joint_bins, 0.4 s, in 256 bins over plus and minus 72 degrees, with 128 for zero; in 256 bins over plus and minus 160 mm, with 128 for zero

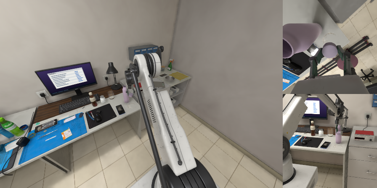R joints 15 55 124 0 90 -161, 811 -205 157, 0 0 -100, -55 -84 0, 49. Torso joints 360. Camera 52 152 800, 66 -44 -61, -55 -84 0

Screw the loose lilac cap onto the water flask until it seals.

126 122 111 128 128 130 80 128
